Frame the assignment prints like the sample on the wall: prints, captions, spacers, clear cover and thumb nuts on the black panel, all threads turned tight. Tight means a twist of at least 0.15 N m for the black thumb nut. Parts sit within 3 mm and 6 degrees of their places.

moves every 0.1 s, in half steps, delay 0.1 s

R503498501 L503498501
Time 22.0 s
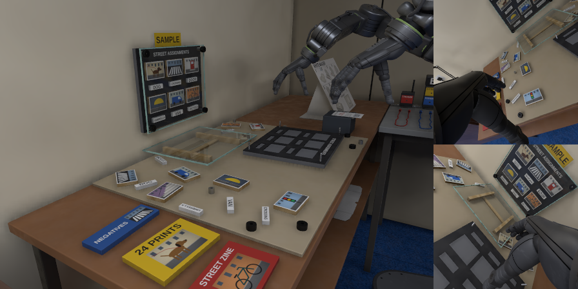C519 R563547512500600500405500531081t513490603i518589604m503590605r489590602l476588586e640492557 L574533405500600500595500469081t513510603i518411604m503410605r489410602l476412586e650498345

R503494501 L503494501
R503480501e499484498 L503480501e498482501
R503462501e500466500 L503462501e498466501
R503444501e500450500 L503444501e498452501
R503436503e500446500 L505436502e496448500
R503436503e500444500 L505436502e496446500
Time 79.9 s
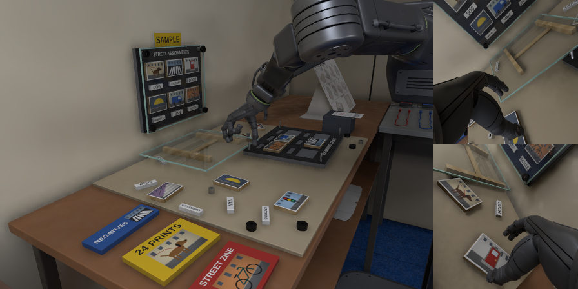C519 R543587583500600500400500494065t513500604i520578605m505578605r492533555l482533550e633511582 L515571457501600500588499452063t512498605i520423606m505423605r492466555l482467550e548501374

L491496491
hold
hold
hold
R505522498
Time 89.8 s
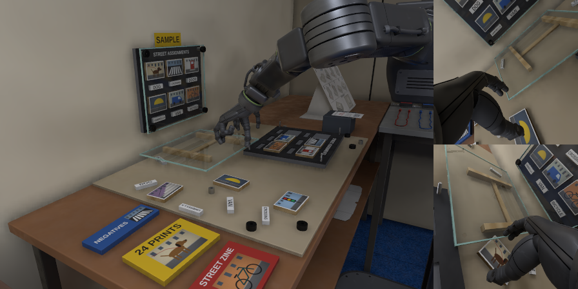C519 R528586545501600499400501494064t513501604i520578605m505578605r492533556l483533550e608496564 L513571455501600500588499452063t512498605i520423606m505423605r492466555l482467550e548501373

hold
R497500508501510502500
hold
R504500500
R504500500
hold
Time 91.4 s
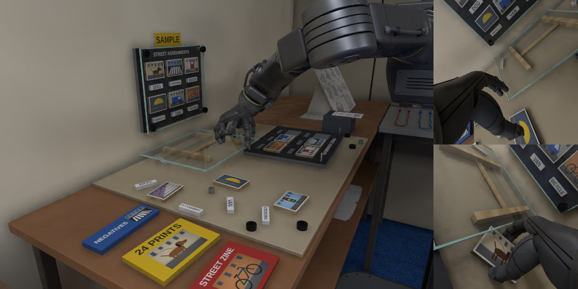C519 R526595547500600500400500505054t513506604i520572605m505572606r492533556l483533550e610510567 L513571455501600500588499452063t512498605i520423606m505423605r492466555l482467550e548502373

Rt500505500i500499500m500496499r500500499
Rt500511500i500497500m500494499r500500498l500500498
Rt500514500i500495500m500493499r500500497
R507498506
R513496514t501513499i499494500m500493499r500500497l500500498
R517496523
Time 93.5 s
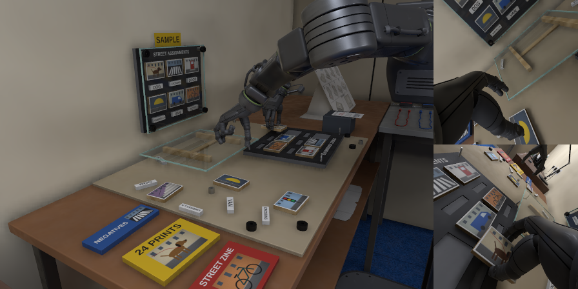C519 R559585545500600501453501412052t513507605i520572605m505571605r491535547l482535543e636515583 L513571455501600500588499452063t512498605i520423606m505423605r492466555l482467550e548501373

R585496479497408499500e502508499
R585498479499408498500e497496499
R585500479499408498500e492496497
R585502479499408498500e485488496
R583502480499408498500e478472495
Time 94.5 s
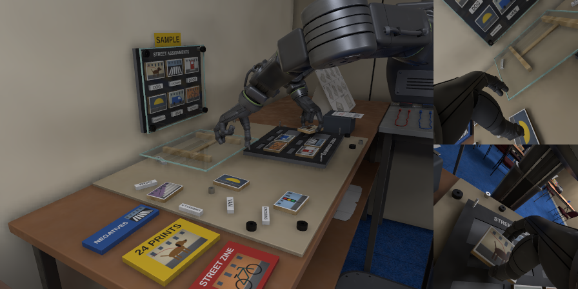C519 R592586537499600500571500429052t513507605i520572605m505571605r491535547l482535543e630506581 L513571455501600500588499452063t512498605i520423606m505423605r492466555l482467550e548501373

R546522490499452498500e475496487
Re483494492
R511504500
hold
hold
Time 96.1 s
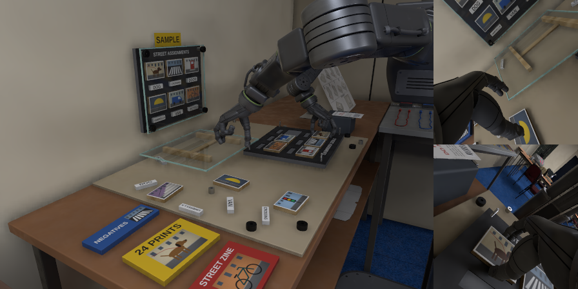C519 R599591535500600500588500452052t513507605i520572605m505571605r491535547l482535543e627506580 L513570455501600500588499452063t512498605i520423606m505423605r492466555l482467550e549502373

Rt500499500m500501500r500499500 L502380499
Rt500499500i500502500m500502500r500499500 L501364497
Rt500498500i500502500m500503500 L502356499
R502498499t500497500i500503500m500503500r500501500 L502356499
R502482499t500496500i500503500m500505500 L504366498e504462500
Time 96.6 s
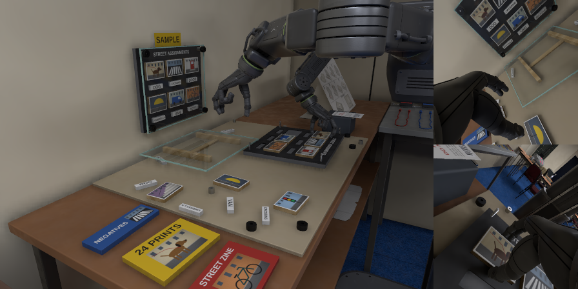C519 R599591535500600500588500452058t513504605i520575605m505574605r492535547l482535543e627506580 L512544455500600500588500452063t512498605i520423606m505423605r492466555l482467550e552498370

R502462499t500497500 L504386498
R503442501m500502500r500500503l500499501e508458503 L504422498
R503434501r500499503l501498504e504442498 L504458498
R503432501r500499506l500499503
R502438499l500500504
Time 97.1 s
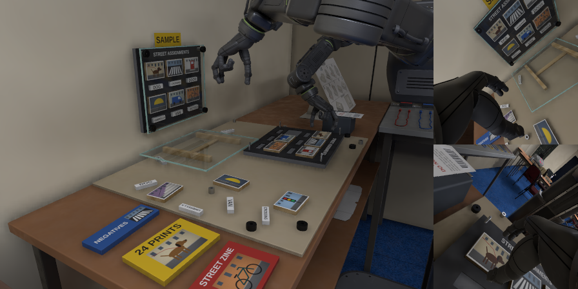C519 R599581535499600500588501452063t513501605i520576605m505578605r492534551l482534546e628498580 L513529455501600500588499452063t512498605i520423606m505423605r492466555l482467550e552494370

R502456499r500500504l500499503
Rl500499503
Rr500500502
hold
Rl501500501
hold
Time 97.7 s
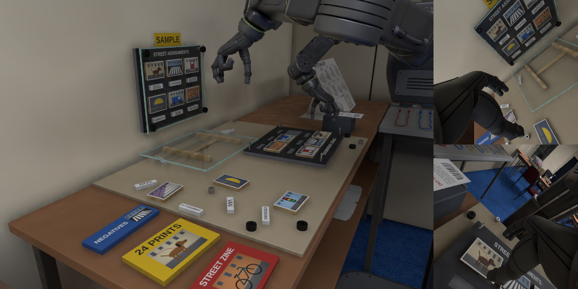C519 R599575535500600500588500452063t513501605i520576605m505578605r492534555l482533550e630495580 L513528455501600500588499452063t512498605i520423606m505423605r492466555l482467550e552494370

hold
hold
L503498503
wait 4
B499503500
B497510500
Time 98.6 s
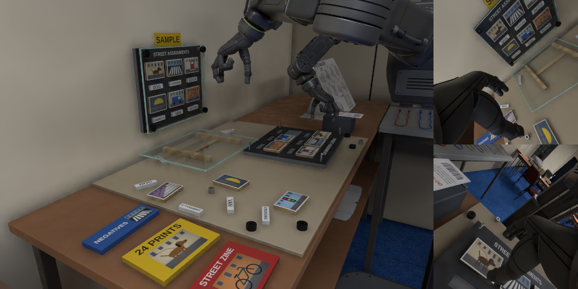C519 R599575535500600500588500452063t513501605i520576605m505578605r492534555l482533550e630495580 L513528455501600500588499452063t512498605i520423606m505423605r492466555l482467550e552494370

B493521500
B489532500
B485542499
B483550499
B481556500
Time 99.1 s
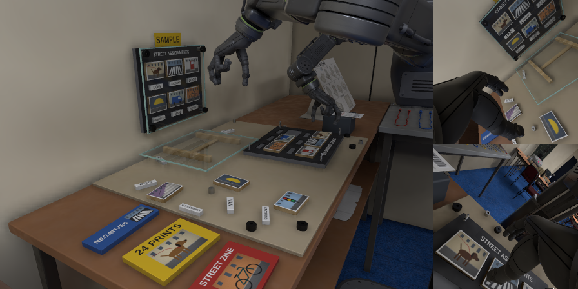C519 R596575519500600499587500451063t513501605i520576605m505578605r492534555l482533550e625495561 L509528439501600500588499452063t512498605i520423606m505423605r492466555l482467550e548494351

B480559500
B480560499
B481559499
L503498501 B482556500
B483550500
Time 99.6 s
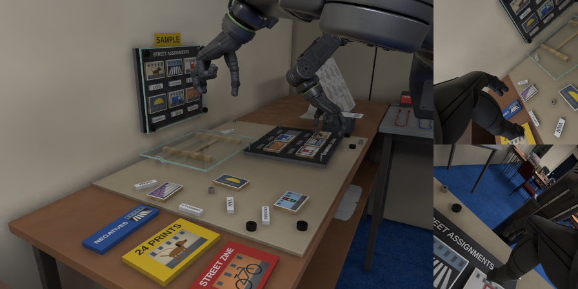C519 R588575487500600500587500451063t513501605i520576605m505578605r492534555l482533550e618495529 L501528406501600500588499452063t512498605i520423606m505423605r492466555l482467550e539494319

B485542499
R504500505500500500500 B489533499
B492523500
B496512500
hold
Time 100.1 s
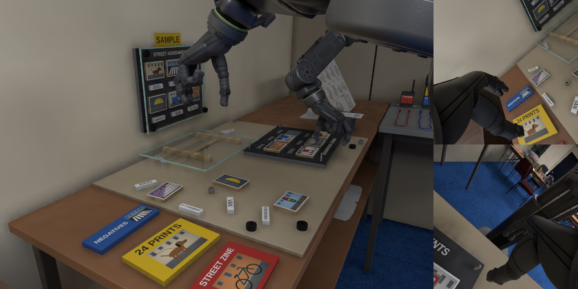C519 R584575467500600500587500451063t513501605i520576605m505578605r492534555l482533550e614495512 L497528387501600500588499452063t512498605i520423606m505423605r492466555l482467550e535493303

hold
hold
hold
hold
hold
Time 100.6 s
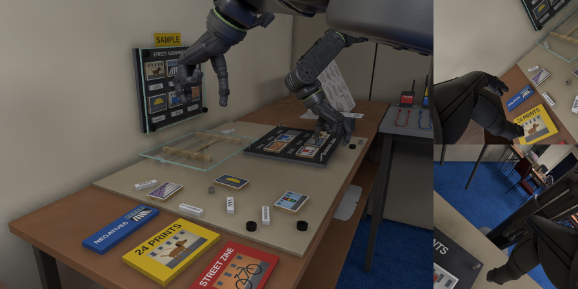C519 R584575468500600500587500451063t513501605i520576605m505578605r492534555l482533550e614495512 L497528388501600500588499452063t512498605i520423606m505423605r492466555l482467550e535494303

hold
hold
R469500490500522500500t500499500i500502500
R434502479500544500500
R403502469500566500500i500501500e458518479
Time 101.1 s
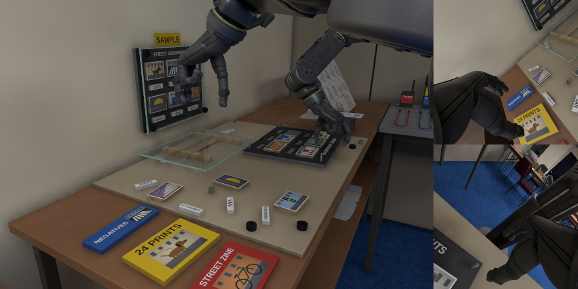C519 R581575467500600500584500447064t513501605i520577606m505578605r492534556l482533550e612496511 L497528388501600500588499452063t512498605i520423606m505423605r492466555l482467550e535494303

R388504465500576500500e457518478
R381504464501580502500e453516473
R378506463499582503500e458522475
R378506463499582503500e461536476
R378508463499582503500
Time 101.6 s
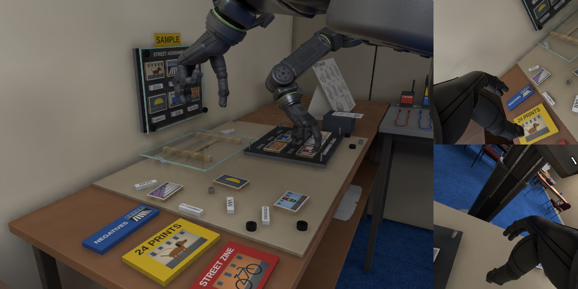C519 R558577460501600500546500411065t513500605i520578605m505578605r492534556l482533550e603500506 L496528387501600500588499452063t512498605i520423606m505423605r492466555l482467550e535494303

R381510464499582503500
R378510463499582503500
R378512463501582502500
R378516463501584502500
R378520463499582503500
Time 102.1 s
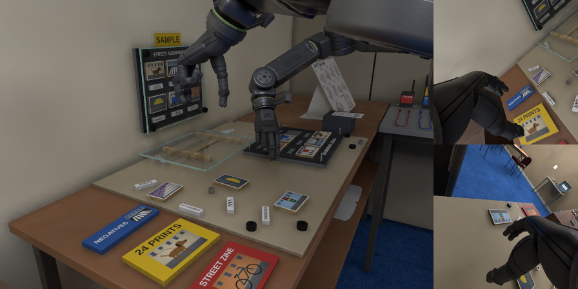C519 R533579452501600500492501400065t513500605i520578605m505578605r492534556l482533550e594505499 L496528387501600500588499452063t512498605i520423606m505423605r492466555l482467550e535494303

R383524465500580504500e452528447
R398532469500570504500e457534447
R419538475500556504500
R449530484500536504500
hold
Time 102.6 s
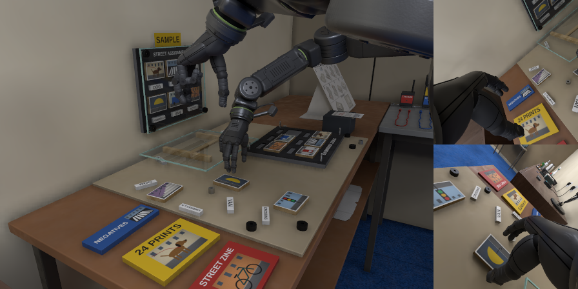C519 R512585446501600500446501416065t513500605i520578605m505578605r492534556l482533550e585511489 L496528387501600500588499452063t512498605i520423606m505423605r492466555l482467550e535494303

R492506497501508502500
hold
hold
hold
R505524502
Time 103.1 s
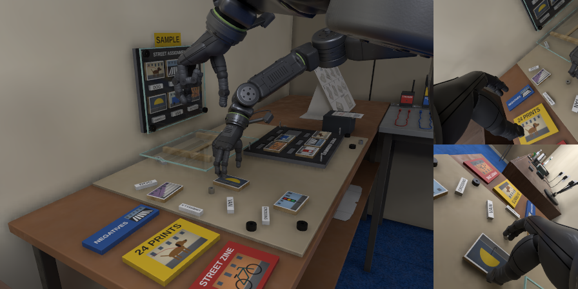C519 R510587445500600500441500419065t513500605i520578605m505578605r492534556l482533550e585511488 L497528387501600500588499452063t512498605i520423606m505423605r492466555l482467550e535494303

R507544501499502503500
R507550501
R505540502
R504522500
R504510500
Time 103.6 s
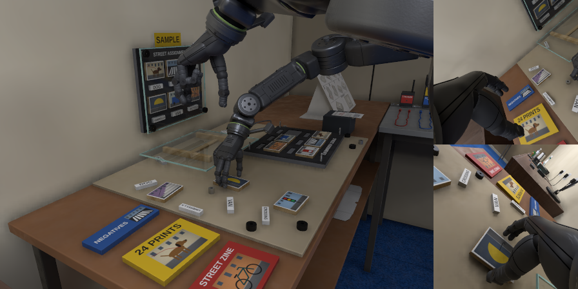C519 R510595445500600500441499419065t513500605i520578605m505578605r492534556l482533550e585517487 L496528387501600500588499452063t512498605i520423606m505423605r492466555l482467550e535494303

hold
Rt500503500i500498500m500497500
Rt500508500i500492500m500495500
Rt500510500i500490500m500495500
Rt500505500i500496500m500495500
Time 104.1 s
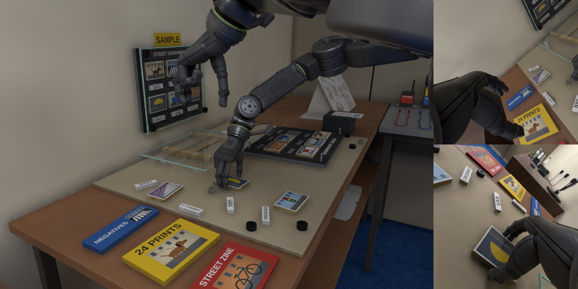C519 R510595445499600500441499419054t513506605i520572606m505573605r492534556l482533550e585518487 L496528387501600500588499452063t512498605i520423606m505423605r492466555l482467550e535494303

Rt500499500i500501500m500495500
Rt500503500i500499500m500499500
Rt500509500i500496500m500498500r500500498l500500499
Rt501515499i500494500m500496499l500500498
R503496501t501513499m500495499r500500497
R503480501t501513499i499493500m500493499l501500498
